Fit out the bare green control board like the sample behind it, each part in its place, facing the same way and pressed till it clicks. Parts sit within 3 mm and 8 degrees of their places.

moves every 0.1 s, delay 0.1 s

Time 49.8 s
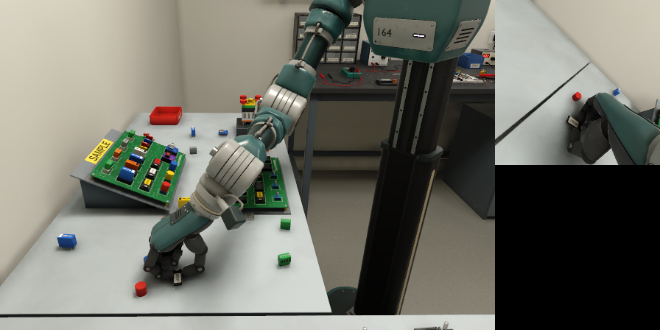C526 R469618378499600500402499481006t517531606i518560608m506543574r490540566l478539560e521569463

Rt501500500i500499500
Rt500502499i500498498m500500499r500500499l501500499
Rt501504498i501496497m500500497r500500497l501500497
hold
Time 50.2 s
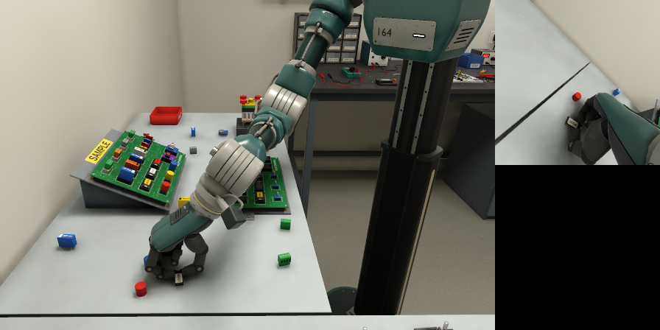C526 R469618378499600500402499481004t518532607i518559608m506543574r490540566l479539560e521569463

R502499500t501504498i501494498m500500497r500500497l501500497
R502494500t500504498i500494497m500500497r500500497
R502488500m500500497r500500497l500500498
R502480502500498500500
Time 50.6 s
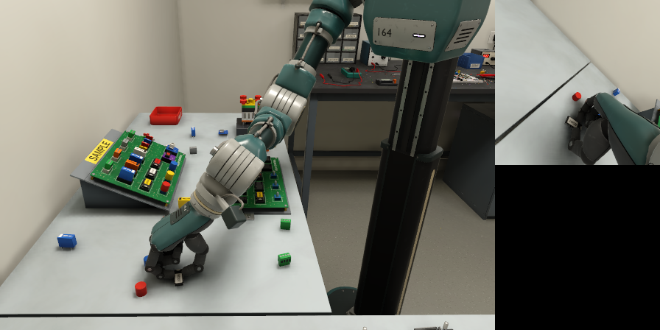C526 R469617378499600500402499481004t518532607i518559608m506543570r490540562l479540556e521569463

R503475505500494500500i501494497m500500497r500501497l500500498
R506473512500487500500
R510474518500479500500m500500497r500501497l500501498e481503535
R514481524500471500500e477503546
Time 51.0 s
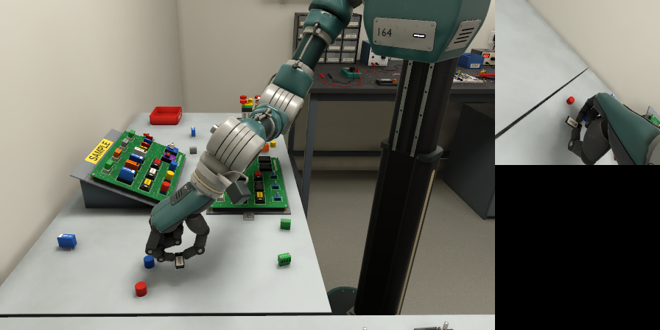C526 R470608380499600500404499472004t518532607i518559608m506543566r490541559l479540554e519570467

R516489528500466500500m500501498r500501498l500501498e479501551
R517496529500464499500
R517498529500464499500
R517499529500465499500m500501499r499502500l500501499
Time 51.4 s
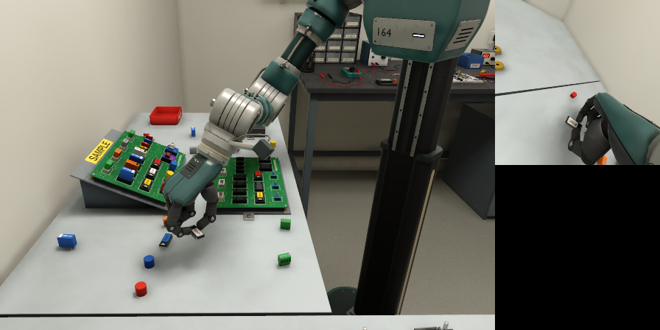C526 R476603391499600500425499434004t518532607i518559608m506544564r490541556l478541551e511571488

R517499529500464500500
R517500529500464500500
R516500529500464499500
R516500529500464499500
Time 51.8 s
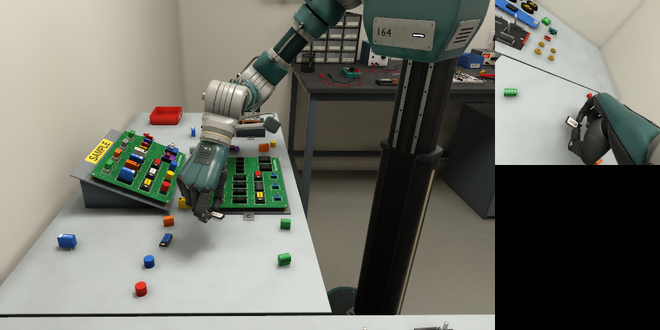C526 R482602403498600500467500406005t518532607i518559608m506545563r490543556l478542551e504566506

R516499529499464499500
R516500529500465499500
R516499528500465499500
R516499528500464499500
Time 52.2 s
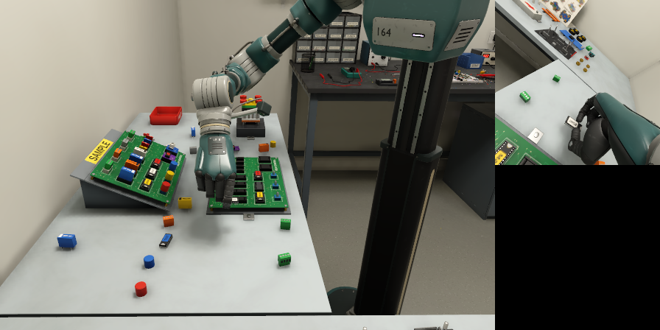C526 R489602415499600500516500401005t518532607i518559608m506545563r490543556l478542550e498558518

R516500529500464499500
R516500529500464499500
R516500529500464499500
R516500529500464500500
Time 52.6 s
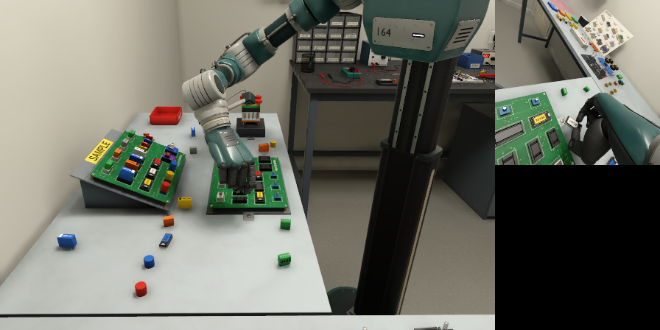C526 R495602427499600500562500422005t518532607i518559608m506545563r490543556l478542550e495552523

R516500529500465500500
R516502528501465500500
R516506528501465500500
R514513525501469499500
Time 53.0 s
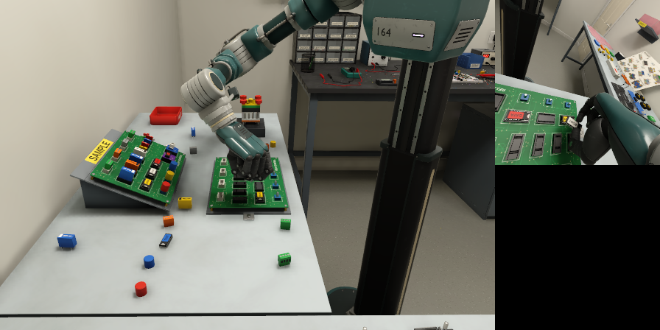C526 R502603439499600499592501461005t518532607i518559608m506545563r490543556l478542550e494550524

R512519521501474499500
R509519514501483500500t499505497
R506514507500490500500
R503507503500496500500
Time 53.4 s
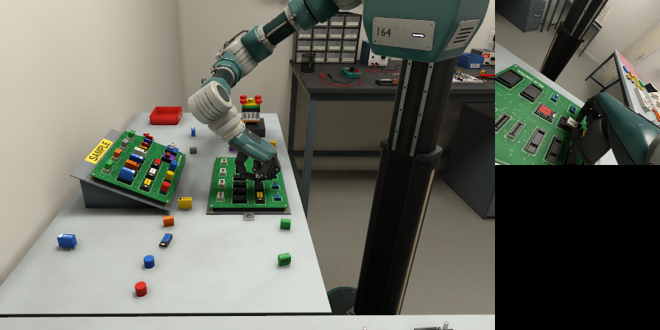C526 R506609447500600500600500497005t518532607i518559608m506545563r490543556l478542550e494551523

hold
R501500500
hold
R501500499
R501501498500502500500
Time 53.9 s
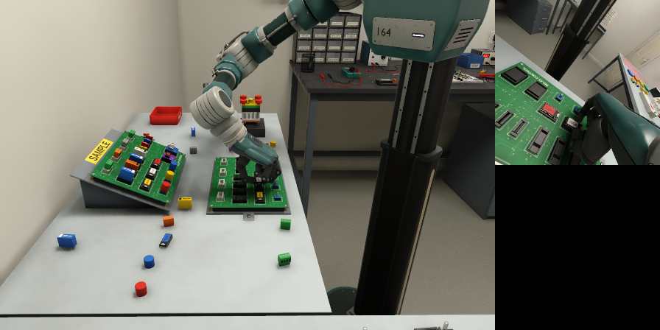C526 R507611448500600500600500501005t517532607i518559609m506545563r490543556l478542550e494551522

R502502497500503500500
R502503498
R501503499500501501500
R501503500
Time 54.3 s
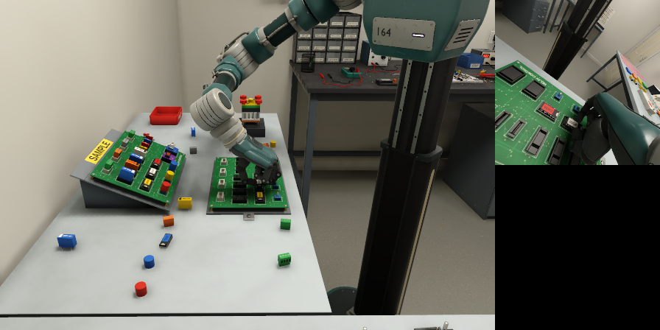C526 R507612447500600500600500498005t517532607i518559609m506545563r490543556l478542550e495552522

R501503500
hold
hold
R502500500
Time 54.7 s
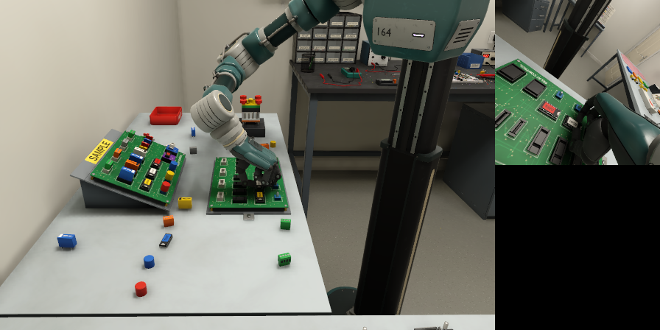C526 R507613447499600500600501498005t517532607i518559608m506545563r490543556l478542550e495552522

hold
Rt500503498i501495498
R501500500t500501499i500498499
Rt500499500i500501500
Rt500498500
Rt500497500i500502500
Rt500496500i499505500m500499502r500499501l500499501
Ri499506500m500499505r500500503l501497503
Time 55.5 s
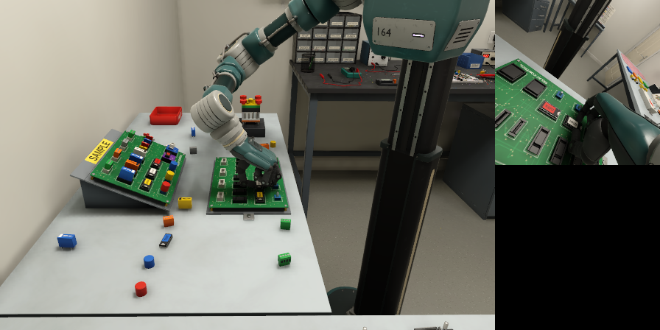C526 R507613447500600500600500498008t517530607i518561608m506545563r490543556l478542551e495552522

Rm500498507r500499504l500499504
Rt501500500m500499507l501499503
Ri500500499m500500505r500497504l501499505
Rm500500504r500498504l501499504
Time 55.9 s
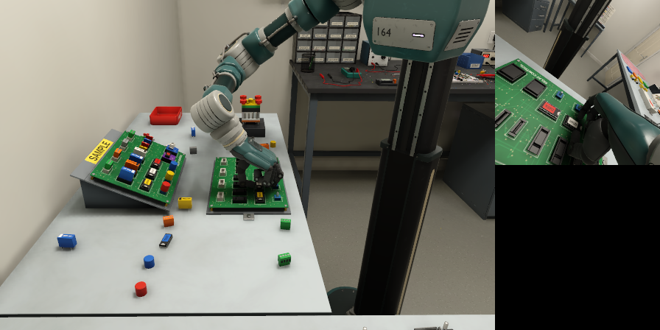C526 R507613447500600500600500498012t517528607i517566608m506543571r490542560l478540555e495552522

R502498500r500499504l500500503
R502496500m500500501
R501494500r500500502l500500501
R501494500
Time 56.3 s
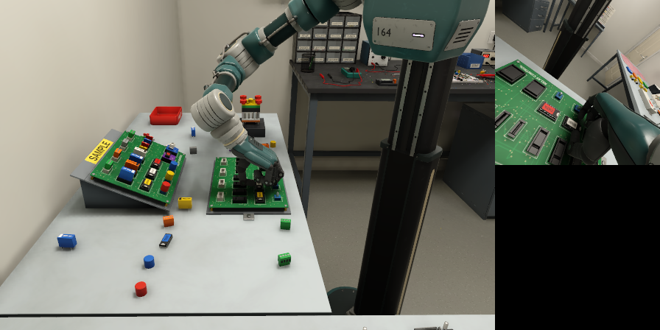C526 R507612447500600500600500498011t518528607i517566608m506543574r490540565l478539559e495552522

R501496500
hold
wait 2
Rt500505499i501495500
hold
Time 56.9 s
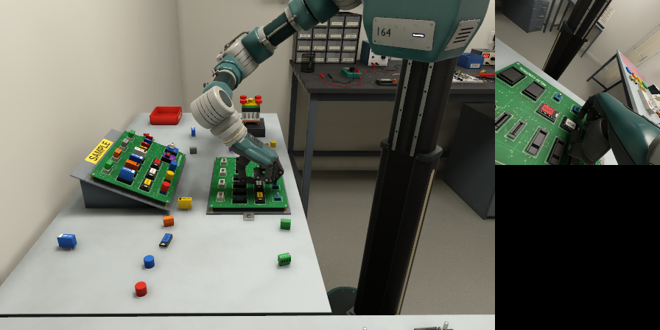C526 R507611447500600500600500498011t518528607i517565608m506543574r490540566l478539559e494552522

Rt500504500i501495500
Ri500495500
Rt500501500i500495500
Rt500502500i500495500
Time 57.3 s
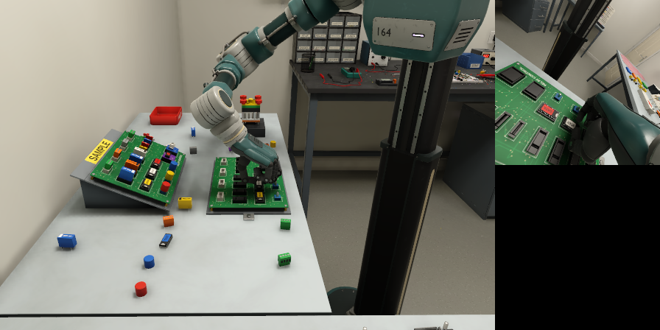C526 R507611447500600500600500498003t518533606i518558608m506543574r490540566l478539559e494552522

Rt500503500i501495500
Rt500504500i501495500
hold
Rt500503500
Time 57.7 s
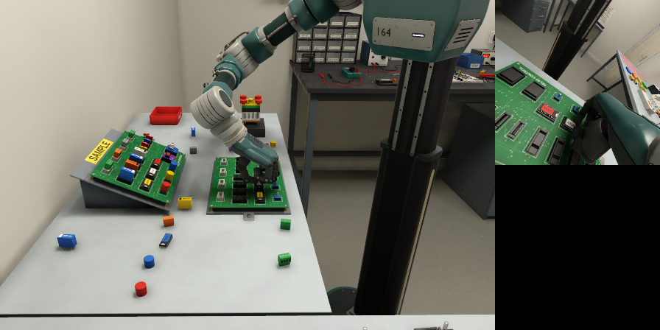C526 R507611447500600500600500498000t518537606i519552608m506543574r490540566l478539559e494552522

R501500502t500503500
R501500505t500504500
R502501505t500505500
R502503503t500502498i500497498
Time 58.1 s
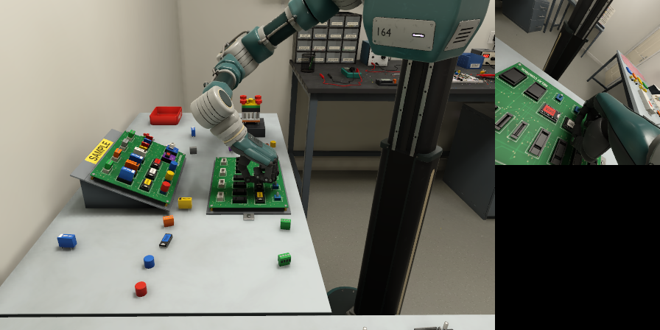C526 R507611449500600500600500498000t518540607i519552608m506543574r490540566l478539559e495551523

R501505501m500500498r500500498l501501498
R501507500t500501498m500500497r500500497
R501509500m500500497r500500497l501500497
R501511500t501507497i501493497m500500497r500501498l500500498
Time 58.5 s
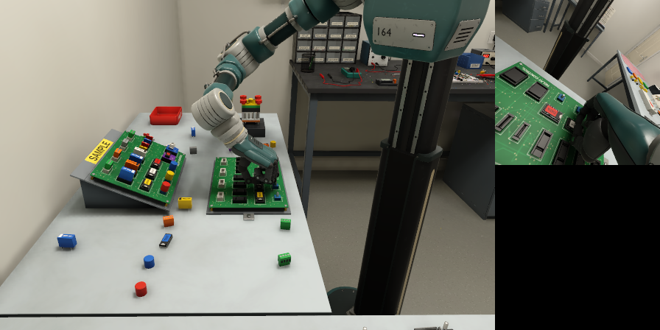C526 R507613449500600500600500498000t517540605i519551606m506543572r490540564l479540557e495551524

R500513500t502513494i502488494m500500497r500501497l500500498
R500515500t503515492i503486493m500500497l500500498
R500516500t502515493m500500497r500500497l501501498
Rm500500497r500501497l501501498
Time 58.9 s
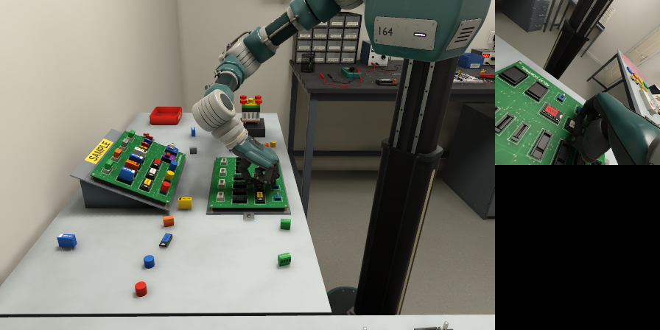C526 R507613449499600499600501498000t518540604i520551605m506543568r490541561l479540555e495552523

R499513500m500500497l500501498
R500508500r500501498l500501498
R500504500m500501498r500501498
R500501500l500501499
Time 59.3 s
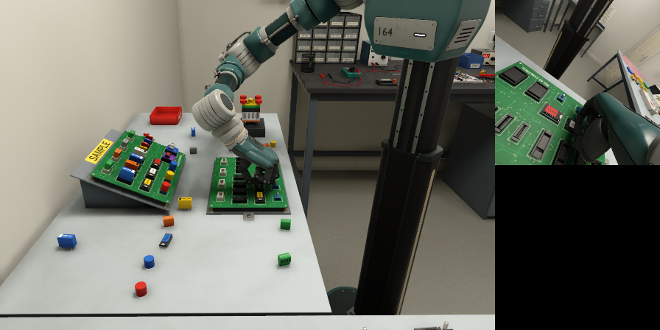C526 R507613449499600500600501498000t517540605i520551606m507543564r490542558l479541552e495552523

R500500500r500501498
Rm500501499
Rt503514491i503486491
hold
hold
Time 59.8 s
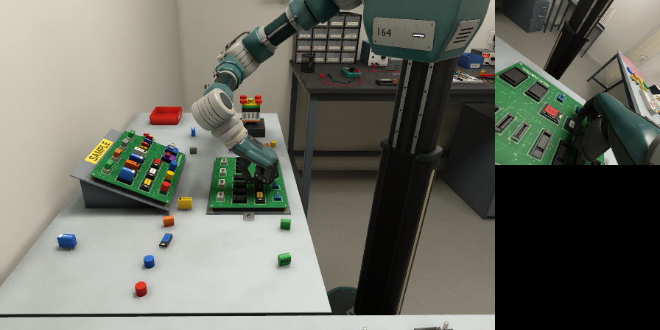C526 R507613449500600500600500498000t517541606i519550607m507545563r490543556l478542551e495552524

R500495500t502512492i502489492m500500501r500500501
R500488500t501502498i500501497m500498503r500499504l500500502
R501479500t500489501i498514500m500500507r500498509l501497505
R502475500t499484501i497518501m500499510r500499506l501496506
R502479500t499485502i498515502r500500502l500498505
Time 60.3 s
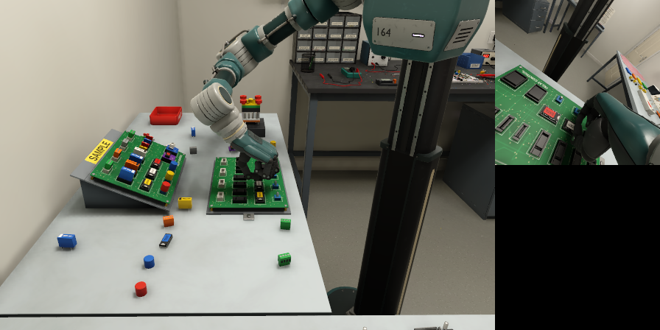C526 R507608449499600500600500498000t518539605i519555606m507544566r490541560l478541554e494550524

R501486500r500500502l500500503
R501493500t500497500
Rl500500501
Rt500500499r500499501
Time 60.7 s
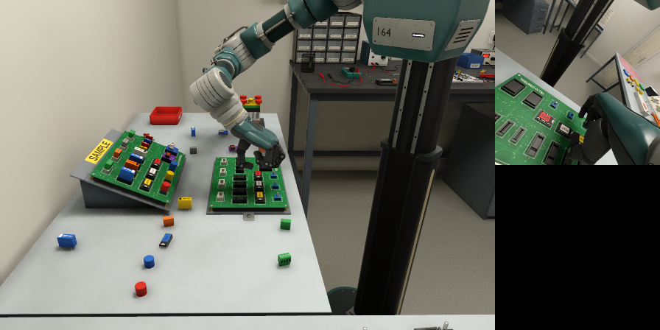C526 R507602449499600500600501498017t517524607i517570608m507543574r490541565l479539559e493548525

Rr500499501
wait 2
Rt500499501i499501502
Rt501494509i498508510
Rt501482516i498521516
Rt500471515i499528513
Rt501472507i501521505
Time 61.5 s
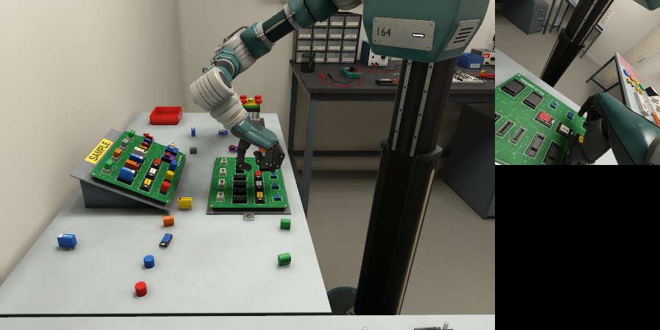C526 R507602449500600500600500498031t518517616i515581620m507543574r490540566l478539559e493548525

Rt498482501i501513499
Rt497493499
hold
Rt499499500
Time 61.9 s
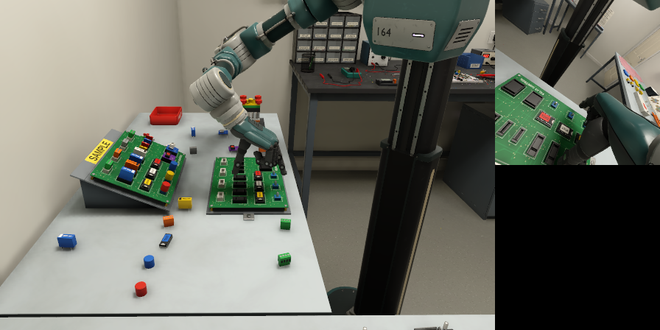C526 R507602449500600500600500498070t516488623i515605624m507543574r490540566l478539559e493548525

R501498499t500505501i500490502
R501496499t500510501i500484502
R500492499500501500500t500514501i500484501
R499489498500502500500t500511501i500489500
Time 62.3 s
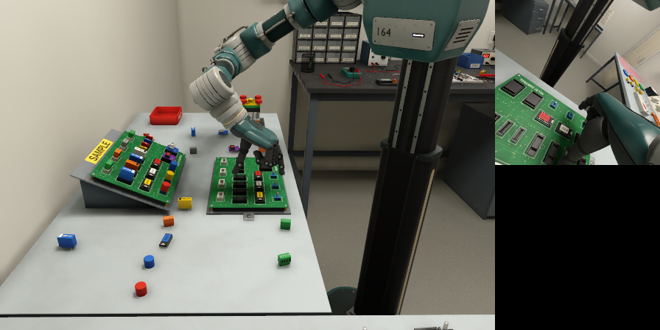C526 R507601449500600500600500498062t515492624i515595626m507543574r490540566l478539559e493548525

R494488495500505500500i500489500
R489489492500509500500t500505499i500488500
R483492488500513500500t500508499i500489500
R478495484500516500500t500509500i500488500
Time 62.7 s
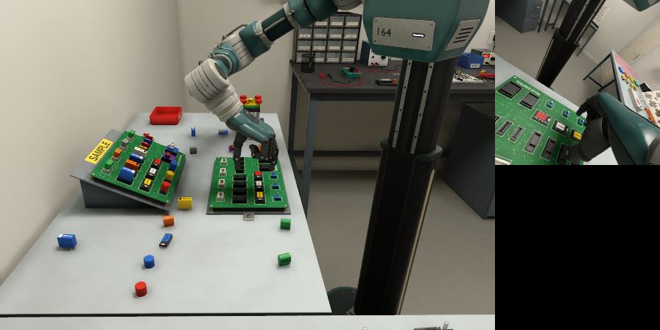C526 R504597447500600500600500491042t515504625i515579626m507543574r490540566l478539559e492547525

R475498481500519500500t500510500i500494500
R473499479500520500500t500510500i500494500
R472499479500521501500t500510500
R472499479500521501500t500511500
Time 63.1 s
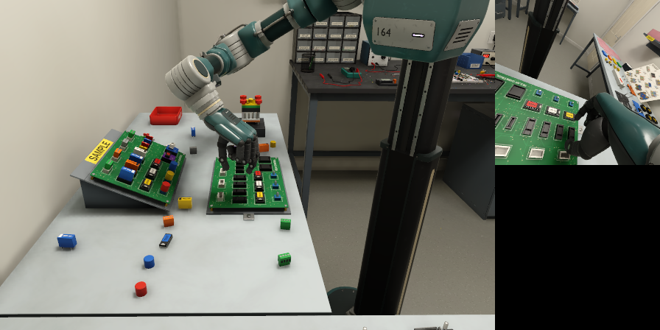C526 R493596440500600500594500466024t515517625i515569626m507543574r490540566l478539559e491547522

R471500479500521501500t500506499i500492498
R472500479500521500500t500501500i500499500
R472500480500521500500t500502500
R472501480500521501500e497499491
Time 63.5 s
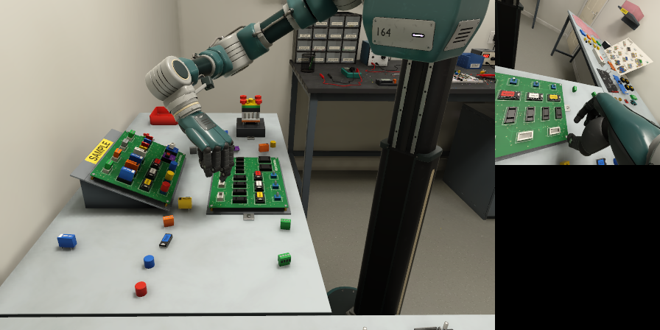C526 R481596431500600500580500440012t515526624i515563625m507543574r490540566l478539559e490548518

R472505479499521501500t500502500
R472509479500521501500
R473513480500520501500
R476515482500519501500
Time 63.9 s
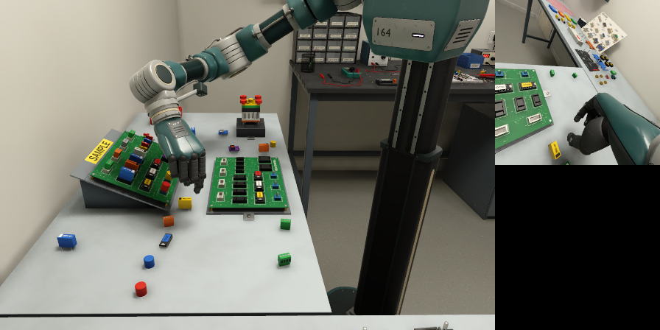C526 R469598423500600500558500419012t515527625i516565626m507544574r490540566l478539559e489548512

R480517485499516501500
R485516489500512501500
R491513493500507501500
R496509496500504501500
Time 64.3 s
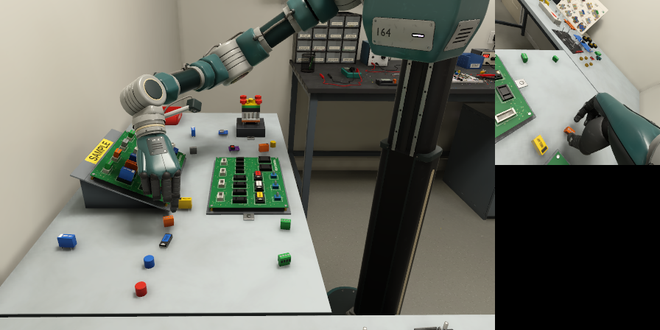C526 R459604417500600500538500408012t515527625i516565626m507544574r490540566l478539559e490551507

R500505498
hold
hold
hold
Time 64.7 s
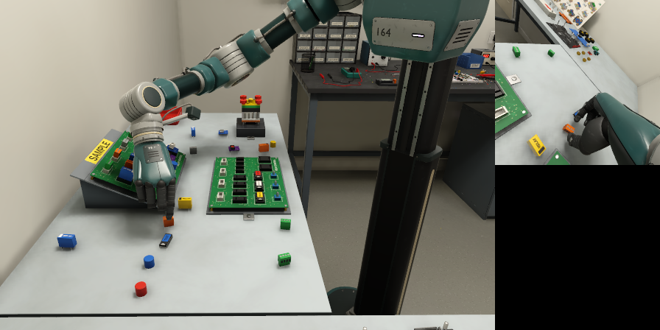C526 R458607416499600500535500406012t515527625i516565626m507544574r490540566l478539559e490552506

R501504500500501500500
R501507500
R502510500
R502509500
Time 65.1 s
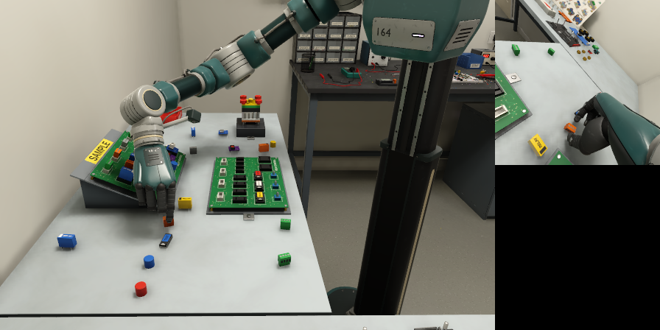C526 R458609416500600500534500406012t515527625i516565626m507544574r490540566l478539559e491552505

R502507500
R501504500
hold
hold
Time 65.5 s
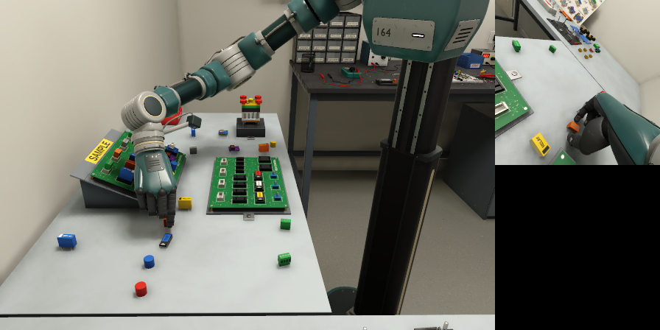C526 R458612416499600500534500406012t515527625i516565626m507544574r490540566l478539559e492553505

hold
Rt500506500i500494500
hold
R502500500t500505500i501493500
Rt500505500i501494500
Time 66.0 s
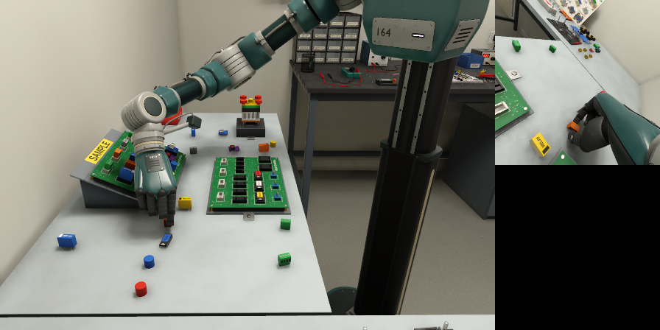C526 R458612416499600500534500406005t515532625i516560626m507544574r490540566l478539559e492553505

Rt500505500i501494500
Rt500502499i500496499
Rt500507497i501491496m500500499r500500499l501501499
Rt501513495i502487494m500500497r500500497l501501497
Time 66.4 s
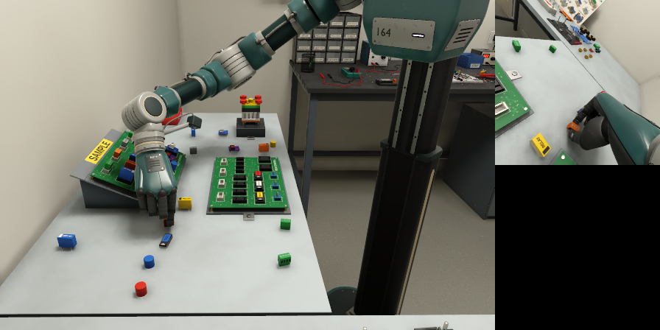C526 R458612416499600500534500406002t515533625i516557626m507544574r490540566l478539559e492554505

R501496500t502516495i503486495
R501491500t502515495i502487495m500500497r500500497l501500498
R502484500500502500500m500500497r500500497l500500498
R503478502500504500500m500500497l500500498
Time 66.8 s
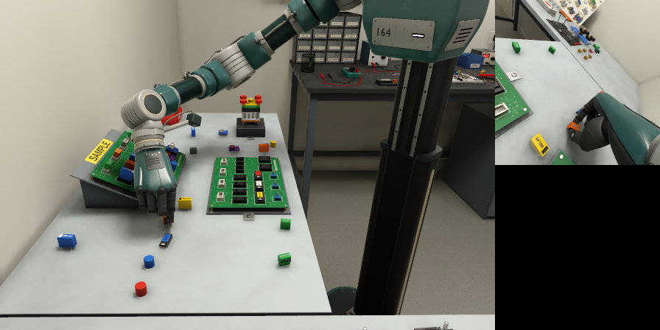C526 R458610416499600500534500406000t515535624i516556626m507544570r491540562l479540556e491553505

R505475506500509500500m500500497r500500497l500500498
R508476512500516500500
R513481518500524500500m500500497r500501497l500501498
R516489522500530500500
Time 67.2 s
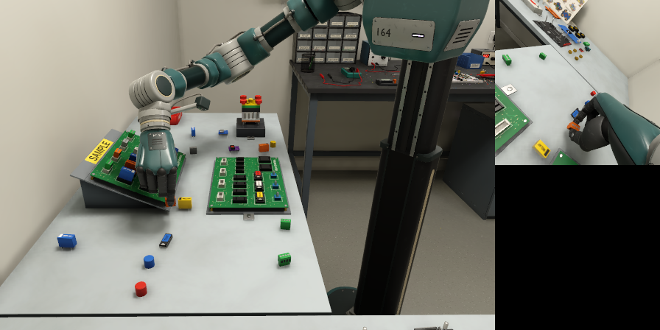C526 R460601419500600500517500402000t515535624i516556625m507544567r491540559l479540554e491551512

R518496523500534500500m500500497r499501498l500501498
R518498523500535500500
R518499523500535500500
R517499523500535500500m500501499r500502499l500501499
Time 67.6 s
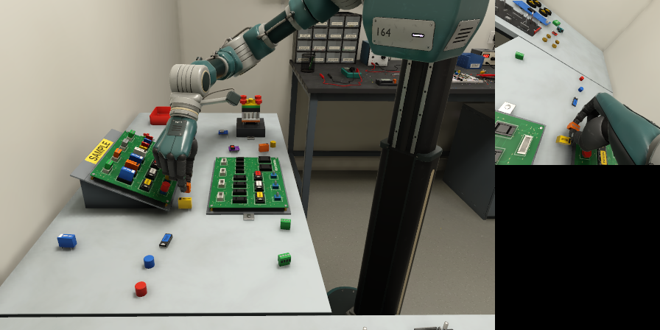C526 R467599429499600500471500404000t515535624i516556625m507544564r490541557l478541551e496549529

R518500523500536500500
R517500523500536500500
R517500523500536500500
R517500523501535500500
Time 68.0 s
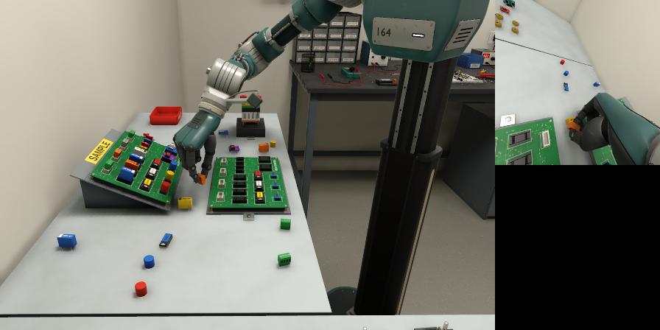C526 R474599438499600499429499430001t515535624i516556625m507545563r490543556l478542551e504553537

R517500523501535500500e519518499
R517501523501535500500
R516505522501533500500
R515511519501529499500
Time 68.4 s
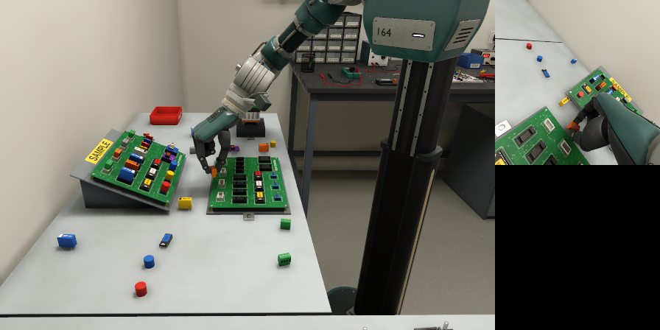C526 R480599448499600499404499472001t515535624i516556625m507545563r490543556l478542551e512561538

R512515514501521499500
R508515509501513500500
R504511504501506500500
R502506501501502500500
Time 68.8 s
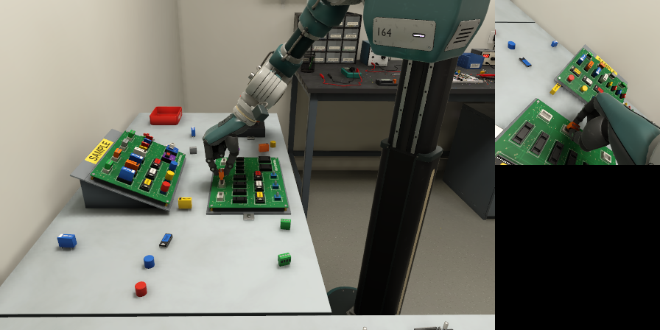C526 R484604453499600500400499498001t515535624i516556625m507545563r490543556l478542551e520567536

hold
hold
hold
R501500500500501500500
R500501500500502500500
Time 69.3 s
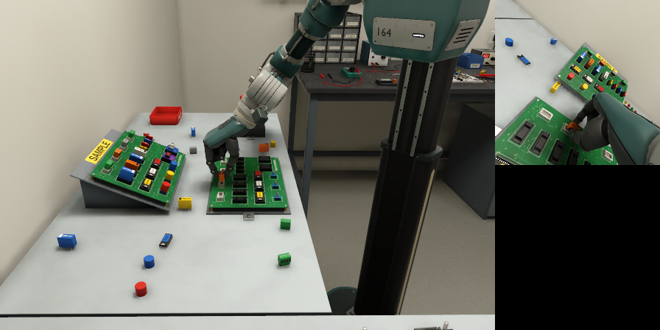C526 R484605453499600500400499499001t515535624i516556625m507545563r490543556l478542551e521568535

R500502499
R501503499
R502503500
R502503501
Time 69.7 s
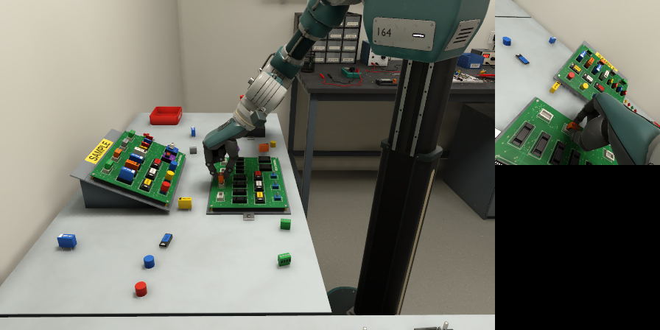C526 R483606453499600500400499500001t515535624i516556625m507545563r490543556l478542551e521569535

hold
hold
hold
R501504499t504525490i505475488m500500501r500500501l501499501
R502508500t506540478i509461475
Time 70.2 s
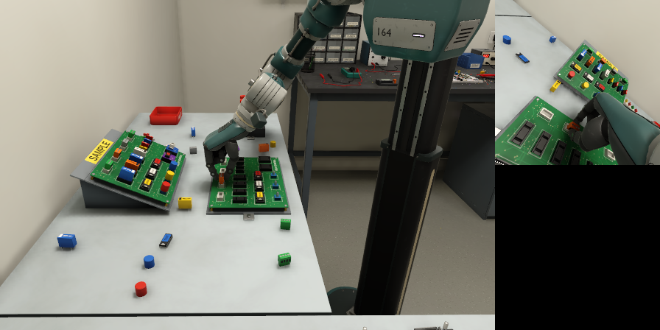C526 R484607453499600500400499500001t515535624i516556625m507545563r490543556l478542551e522569535

R502510500t508546471i511456468l500500501
R502512500t508546470i511456467
R501514500m500500499r500500499l500501499
R500516500
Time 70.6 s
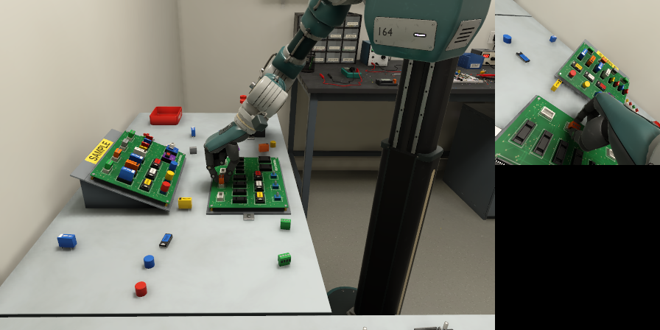C526 R484608453498600500400498500000t515537623i516557625m507545564r490543557l478542552e522569535

Rt507543472
hold
R499508500e498499501
R499502500e496498501
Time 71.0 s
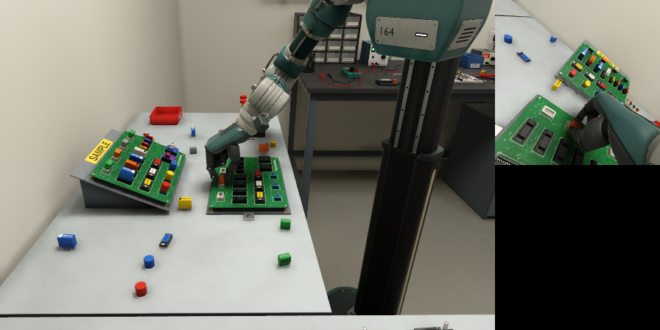C526 R484609453498600499400498500000t514538623i516557625m507545563r490543556l478542551e523569535

R499499500
R499496500
R499496500
R499496500
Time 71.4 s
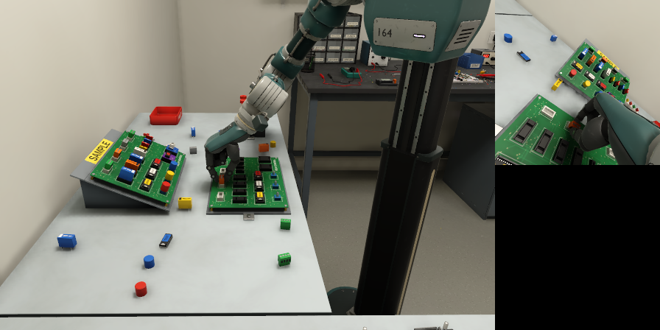C526 R484608453499600500400499500000t515538623i516558625m507545563r490543556l478542551e522569535

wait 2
R499497500t503525489i505473488
Rt500501500i500499500
Rt500499500i500501500
R500496500t500500499i500503500
